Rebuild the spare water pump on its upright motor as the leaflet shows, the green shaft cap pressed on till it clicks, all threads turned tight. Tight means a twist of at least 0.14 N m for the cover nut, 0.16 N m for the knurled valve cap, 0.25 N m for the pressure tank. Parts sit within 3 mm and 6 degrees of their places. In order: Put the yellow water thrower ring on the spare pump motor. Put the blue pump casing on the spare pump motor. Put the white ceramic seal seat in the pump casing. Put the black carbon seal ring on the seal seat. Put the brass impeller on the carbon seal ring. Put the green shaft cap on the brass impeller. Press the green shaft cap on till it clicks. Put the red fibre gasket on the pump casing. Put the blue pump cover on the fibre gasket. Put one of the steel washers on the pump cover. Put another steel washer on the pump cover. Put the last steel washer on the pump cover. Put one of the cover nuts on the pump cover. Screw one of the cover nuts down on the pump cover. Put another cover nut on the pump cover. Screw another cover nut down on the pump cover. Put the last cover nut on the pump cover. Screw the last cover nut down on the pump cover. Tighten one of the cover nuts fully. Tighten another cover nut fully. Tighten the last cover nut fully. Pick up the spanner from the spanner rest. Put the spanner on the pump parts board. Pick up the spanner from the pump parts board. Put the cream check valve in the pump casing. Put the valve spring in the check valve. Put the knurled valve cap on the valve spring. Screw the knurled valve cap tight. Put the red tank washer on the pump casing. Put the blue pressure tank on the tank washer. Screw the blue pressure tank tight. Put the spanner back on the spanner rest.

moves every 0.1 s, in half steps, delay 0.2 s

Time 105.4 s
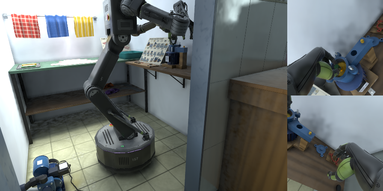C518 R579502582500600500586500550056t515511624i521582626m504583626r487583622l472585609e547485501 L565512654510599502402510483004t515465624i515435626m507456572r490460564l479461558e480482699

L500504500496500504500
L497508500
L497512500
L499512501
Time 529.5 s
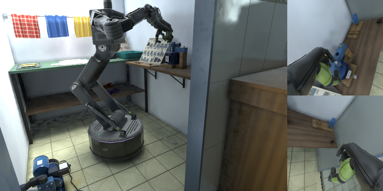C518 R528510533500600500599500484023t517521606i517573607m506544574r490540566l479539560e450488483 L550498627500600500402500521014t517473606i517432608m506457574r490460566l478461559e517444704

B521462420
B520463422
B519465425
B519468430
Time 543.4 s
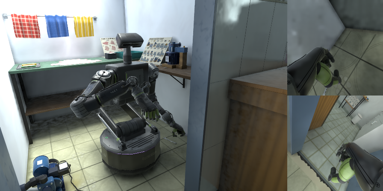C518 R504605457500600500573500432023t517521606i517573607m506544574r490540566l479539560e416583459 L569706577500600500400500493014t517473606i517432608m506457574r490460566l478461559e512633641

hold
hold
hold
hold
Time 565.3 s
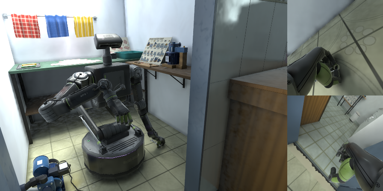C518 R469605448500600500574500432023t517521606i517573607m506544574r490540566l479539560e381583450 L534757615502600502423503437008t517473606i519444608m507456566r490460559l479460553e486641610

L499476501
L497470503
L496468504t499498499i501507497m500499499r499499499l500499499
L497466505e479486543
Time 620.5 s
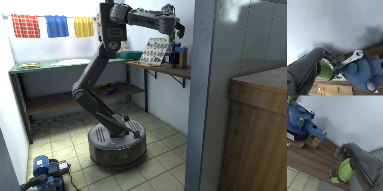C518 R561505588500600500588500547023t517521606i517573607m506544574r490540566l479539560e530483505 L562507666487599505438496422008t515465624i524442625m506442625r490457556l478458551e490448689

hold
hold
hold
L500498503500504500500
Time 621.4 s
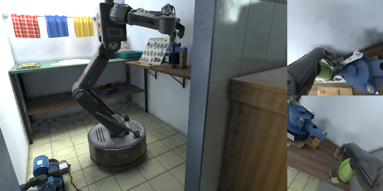C518 R561505588500600500588500547023t517521606i517573607m506544574r490540566l479539560e530483505 L564508667487599507433496426008t514465624i524442625m506442625r490457556l478458551e490448689

L507498510499516499500
L507498510499516499500
L505498506
hold
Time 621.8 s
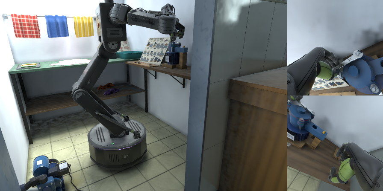C518 R561505588500600500588500547023t517521606i517573607m506544574r490540566l479539560e530483505 L566507668488599508425496434008t515466625i524442625m506442625r490457556l478458551e488448691

hold
L496498498500494500500
L493498495500488500500
L490496498500486500500
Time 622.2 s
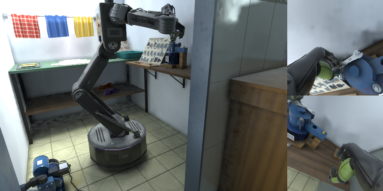C518 R561505588500600500588500547023t517521606i517573607m506544574r490540566l479539560e530483505 L566507669488599508424496436008t515466625i524442625m506442625r490457556l478458551e488448691

L487496501500490500500
L481494506
L477490510
L477480510
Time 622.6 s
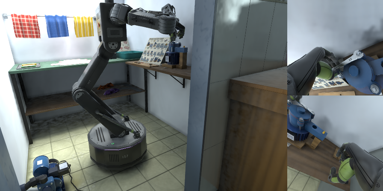C518 R562505588500600500588500547023t517521606i517573607m506544574r490540566l479539560e530483505 L564507668487599508429496430008t515465624i524442625m506442625r490457556l478458551e488448691

L476472506499498499500
L464476489497494497500
L448488474496488496500e485488513
L438496464495486494500e485490513
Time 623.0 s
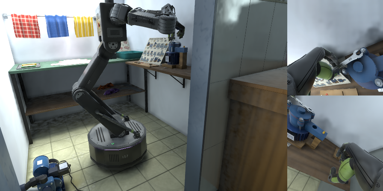C518 R561505588500600500588500547023t517521606i517573607m506544574r490540566l479539560e530483505 L560503670488599507430497429008t515465624i524441625m506442625r490457556l478458551e485445695

L435498464495486494500e488492511
L442502466495486494500e493496507
L449510470495486494500
L460516474496488493500
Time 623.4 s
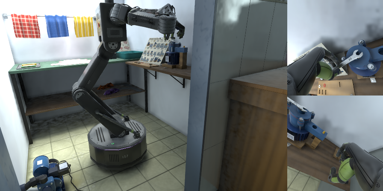C518 R561505588500600500588500547023t517521606i517573607m506544574r490540566l479539560e530483505 L547503662493600503437497423008t515465624i524441625m506442625r490457556l478458551e482443698

L467520476496490493500
L473522479496490493500
L476518482499492493500
L485510489499496496500
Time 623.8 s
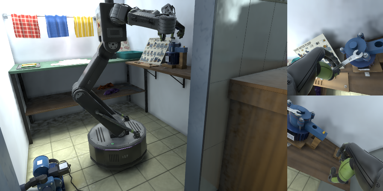C518 R561505588500600500588500547023t517521606i517573607m506544574r490540566l479539560e530483505 L539507656498600499444498417008t515465624i524441625m506442625r490457556l478458551e482446698

L492504497
hold
hold
L500500497502500496500
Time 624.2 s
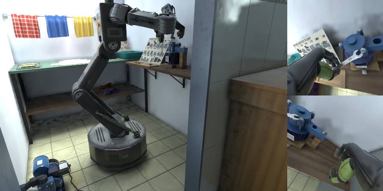C518 R561505588500600500588500547023t517521606i517573607m506544574r490540566l479539560e530483505 L537509654501600498446499416008t515465624i524441625m506442625r490457556l478458551e482447698

L502502496503500492500t500484494
L499502496
hold
hold
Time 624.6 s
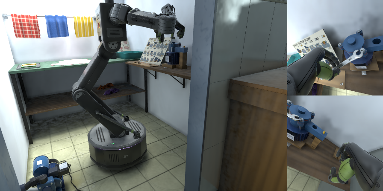C518 R561505588500600500588500547023t517521606i517573607m506544574r490540566l479539560e530483505 L538510653504600499446502416008t515465624i524441625m506442625r490457556l478458551e483447697

L499498501
hold
L499498499501498499500
L499498499504496499500
L501498499
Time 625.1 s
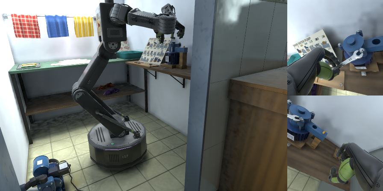C518 R561505588500600500588500547023t517521606i517573607m506544574r490540566l479539560e530483505 L538510653505600500447503415008t515465624i524441625m506442625r490457556l478458551e483447697

L504498499
L506498497
L506498497
L506498497
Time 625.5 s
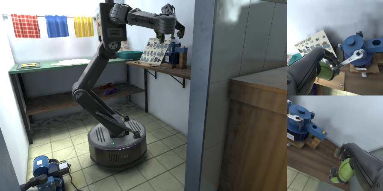C518 R561505588500600500588500547023t517521606i517573607m506544574r490540566l479539560e530483505 L539510653505600501448504415008t515465624i524441625m506442625r490457556l478458551e485447696

L507498499
L507498499
L504498499
hold
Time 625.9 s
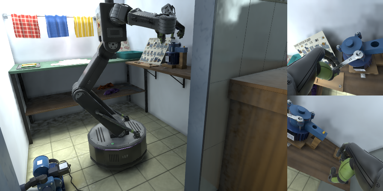C518 R561505588500600500588500547023t517521606i517573607m506544574r490540566l479539560e530483505 L541510652505600501448504415008t515465624i524441625m506442625r490457556l478458551e486447695

hold
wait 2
L500498503500504500500
L501498504500508500500
L501498507499508499500
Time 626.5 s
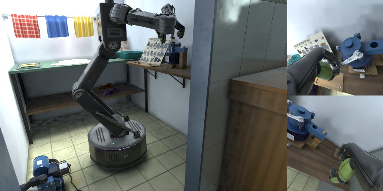C518 R561505588500600500588500547023t517521606i517573607m506544574r490540566l479539560e530483505 L542510652505600501447504416008t515465624i524441625m506442625r490457556l478458551e486448694

L501498507499510499500t502484495m499508497
L501498507500510500500
L501496507500508500500
L501496504500504500500
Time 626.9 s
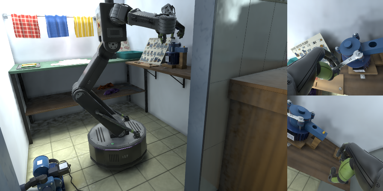C518 R561505588500600500588500547023t517521606i517573607m506544574r490540566l479539560e530483505 L542510654505600501441503420008t515465624i524441625m506442625r490457556l478458551e484448697

L500498503500502500500
Le500492497
L498498504
hold
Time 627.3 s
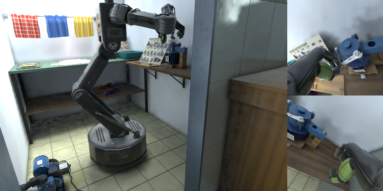C518 R561505588500600500588500547023t517521606i517573607m506544574r490540566l479539560e530483505 L543510654504600501439503421008t515466625i524442625m505443625r490457556l478458551e483447697

hold
L497496500500492500500
L493496495501486499500
L491498492501486499500
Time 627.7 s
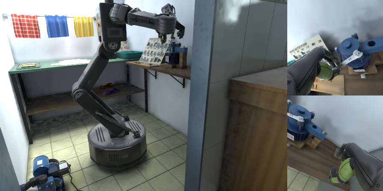C518 R561505588500600500588500547023t517521606i517573607m506544574r490540566l479539560e530483505 L542510654504600501440503420008t515466625i524442625m506443625r490457556l478458551e484447696

L489498494499488499500
L486498499
L481496503
L477492507
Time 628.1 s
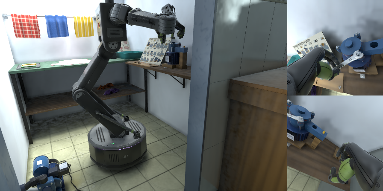C518 R561505588500600500588500547023t517521606i517573607m506544574r490540566l479539560e530483505 L541510652505600501447504415008t515465624i524442625m506442626r490457556l478458551e485447695

L475486509
L477474510501504501500
L482466513500510503500i499507498m500509496
L482472524500524503500t501492497
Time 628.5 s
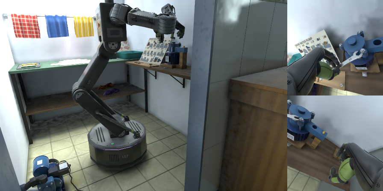C518 R561505588500600500588500547023t517521606i517573607m506544574r490540566l479539560e530483505 L536507654505600501446504416000t516455622i523446624m505447623r490457555l478458551e482445698

L478480536500538503500
L475484544500544503500t499504503i500501501m501501502r501503511l501503509
L475484547500544503500t499504503e420500558
L475484544500544503500t499502502i500502501r500502509e418502552
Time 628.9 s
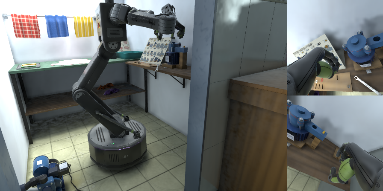C518 R561505588500600500588500547023t517521606i517573607m506544574r490540566l479539560e530483505 L532503661503600500427502431000t516455622i523445624m506448624r490458557l479459552e471444708

L476484543500544503500i500504500m500502500e417506545
L481488533500536503500t500496499i500502499m500502499r500500499l500499500
L489494518500518500500m500503499r500500497l500499498
L497496503l500500497
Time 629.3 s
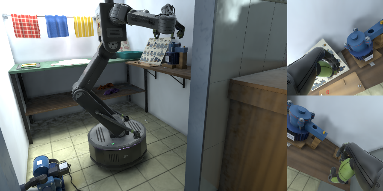C518 R561505588500600500588500547023t517521606i517573607m506544574r490540566l479539560e530483505 L528500670501600500410501456000t515458624i524448625m507449625r490460566l479461559e454445717

L499498499500500500500r500500497l500500497
Li499502500r500499497
Ll500499498
hold
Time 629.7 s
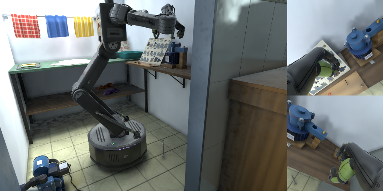C518 R561505588500600500588500547023t517521606i517573607m506544574r490540566l479539560e530483505 L528500670501600500409501458000t516457624i524447625m507449626r490459562l479461556e453445718

Li500502499
hold
Lt500496499
hold
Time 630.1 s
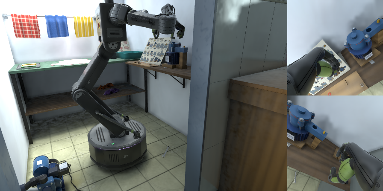C518 R561505588500600500588500547023t517521606i517573607m506544574r490540566l479539560e530483505 L528500670501600500409501458000t516457624i524447625m507449626r490459561l478460555e453445718

R499496499 L499496499
R497484500e500486500 L497484500e500486500
R497466500e501470501 L497466500e500470500
R497454500e501460501 L497454500e500460500
R499454499e501458501 L499454499e501458499
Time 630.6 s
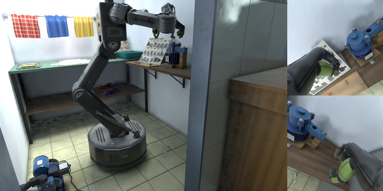C518 R561502588500600500588500547023t517521606i517573607m506544574r490540566l479539560e530480505 L528496670501600500409501458000t516457624i524447625m507449626r490459561l478460555e453442718

R499460499e500462500 L500460500e501462499
R499476499e497472500 L497476500e503472500
R497492500 L497492500
hold
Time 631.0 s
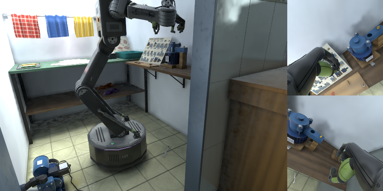C518 R561494588500600500588500547023t517521606i517573607m506544574r490540566l479539560e530472505 L528489670501600500409501458000t516457624i524447625m507449626r490459561l478460555e453434718

hold
hold
hold
B502496501
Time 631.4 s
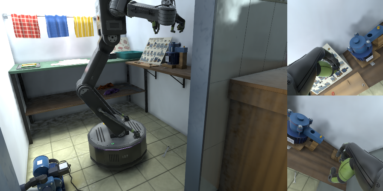C518 R561494588500600500588500547023t517521606i517573607m506544574r490540566l479539560e530472505 L528489670501600500409501458000t516457624i524447625m507449626r490459561l478460555e453434718

Lm499502499 B509486504
B518474508
B525465511
B525463511
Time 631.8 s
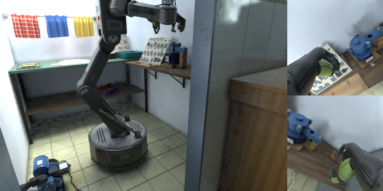C518 R565493587501600499588500548023t517521606i517573607m506544574r490540566l479539560e536472502 L530488669502600499410501457000t516457624i524447625m506449626r490459561l478460555e457434714

Lm500503499 B520470508
B512483505
hold
R491494508499500499500 L488498508 B498502499
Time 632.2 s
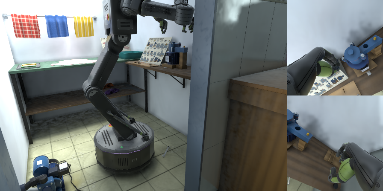C518 R580495579499600500587501550023t517521606i517573607m506544574r490540566l479539560e550472496 L544489660500600500411500455000t516457624i524447625m506449626r490459561l478460555e466434706

B497505498
B495508497
hold
hold
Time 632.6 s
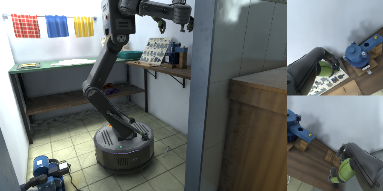C518 R577495581499600500587501550023t517521606i517573607m506544574r490540566l479539560e548472498 L541489662501600500411501455000t516457624i524447625m506449626r490459561l478460555e465434708

hold
hold
R499498499
hold
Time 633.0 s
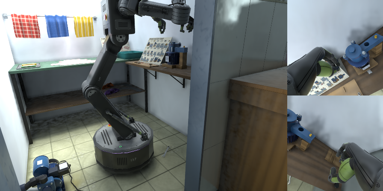C518 R577495581499600500587501550023t517521606i517573607m506544574r490540566l479539560e547472498 L541489662501600500411501455000t516457624i524447625m506449626r490459561l478460555e464434708

hold
hold
hold
hold
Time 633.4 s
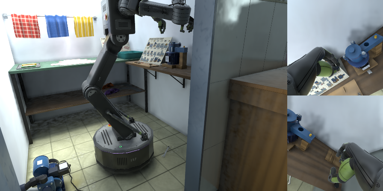C518 R577495581499600500587501550023t517521606i517573607m506544574r490540566l479539560e548472498 L541489662501600500410501455000t516457624i524447625m506449626r490459561l478460555e464434708

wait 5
Lt499503501i500494502
Lt499519503i500479504m499511483r500500501
Lt499532503i496462502m498513465r500500502l501500501
Lt497547499i494460499m500506456r500502503l500500502
Lt500536497i495470496m501497468r500502503l500500503
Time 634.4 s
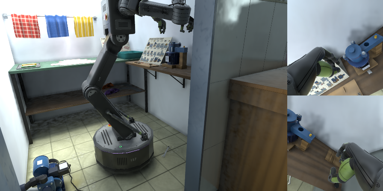C518 R577495581499600500587501550023t517521606i517573607m506544574r490540566l479539560e548472498 L541489662501600500410501455013t515472627i524427629m505461608r490459562l479460555e464434708

Lt500526495i494482495r500501503
Lt501512497i496492497l500500502
Lm500498497
hold
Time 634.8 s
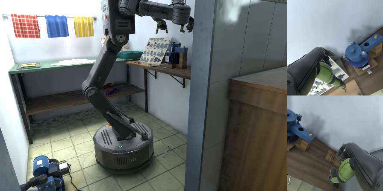C518 R577495581499600500587501550023t517521606i517573607m506544574r490540566l479539560e548472498 L541489662501600500410501455069t515511623i516398625m506458577r490460565l478460558e464434708

Ll500501501e504524504
Le507548507
L497500500l501501501e508556506
Le508556503
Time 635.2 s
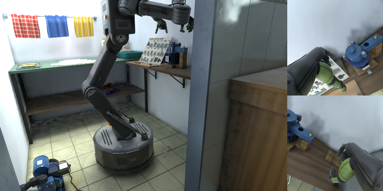C518 R577495581500600500587501550023t517521606i517573607m506544574r490540566l479539560e548472498 L541489662501600500410501455070t515512623i515398625m506456574r490460565l478461559e465439709

Le511560501
Le511562501
Le513558494
Le513562491
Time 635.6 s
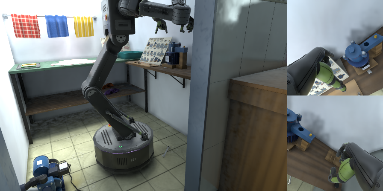C518 R577494581500600500587500550023t517521606i517573607m506544574r490540566l479539560e548472498 L541489662501600500411501455070t515512623i515398625m506456574r490460566l479461560e467451709

Le513564488
L497502500501500501500e515562487
Le518564481
Le518562478
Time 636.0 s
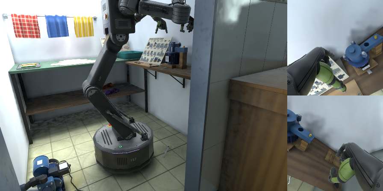C518 R577495581499600500587501550023t517521606i517573607m506544574r490540566l479539560e547472497 L541489662501600500411501455070t515512623i515398625m506456574r490460566l479461560e469464707

Le519564473
Le516554475
hold
hold
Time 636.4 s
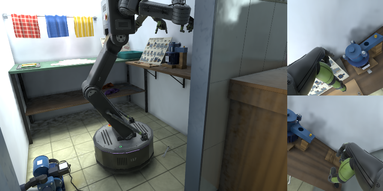C518 R577495581500600500587501550023t517521606i517573607m506544574r490540566l479539560e548472498 L541489662501600500411501455070t515512623i515398625m506456574r490460566l479461560e473477702

hold
L485508513500498500500t500495502i500506501e478496512
L473520530500496500500t500488502i500512501e450492526
L459534550500492500500i500510500e423494534
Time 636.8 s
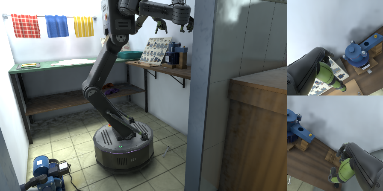C518 R577495581499600500587501550023t517521606i517573607m506544574r490540566l479539560e548472498 L539490664501600500411501454066t515510624i515402626m506456574r490460566l479461560e471478702

L445546568500490500500t500488500
L434556583500488500500i500506490
L428564591500486500500i500510484
L424566595500484500500t500499497i501511483
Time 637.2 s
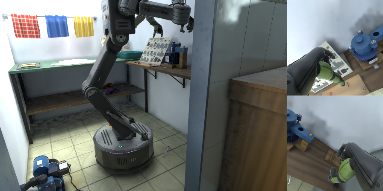C518 R577495581499600500587501550023t517521606i517573607m506544574r490540566l479539560e548472498 L529500677501600500414501449047t515496626i515412624m506456574r490460566l479461560e450476710

L424566595500484500500t501495493i501509490
L425564594500484500500t501489485i501510497
L427564595501484499500t500490484i501511499
L427564595501484499500t500490488i501511500
